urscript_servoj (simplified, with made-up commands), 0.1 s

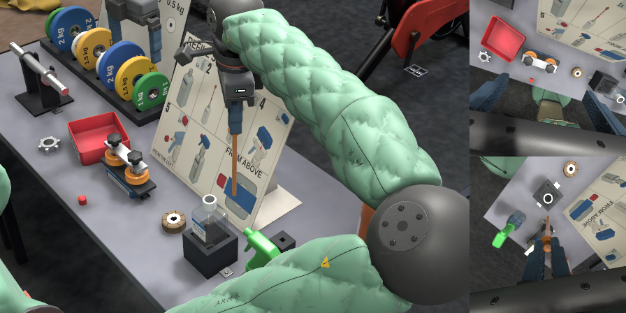R joints 146 41 -112 118 -48 88 -73, 553 -124 358, 0 0 -100, 64 77 0, 11. L joints 136 48 -105 113 -55 97 -118, 610 201 360, 0 0 -100, 0 -100 0, 110. Torso joints 487. Camera -117 -721 1028, 57 51 -64, 67 -74 1
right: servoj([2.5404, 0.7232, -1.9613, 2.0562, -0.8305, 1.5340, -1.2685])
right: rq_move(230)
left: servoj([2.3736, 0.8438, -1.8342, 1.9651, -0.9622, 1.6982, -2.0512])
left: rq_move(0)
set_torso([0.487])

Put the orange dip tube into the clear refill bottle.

right: servoj([2.5522, 0.6817, -1.9347, 2.0714, -0.7927, 1.5106, -1.2188])
right: rq_move(255)
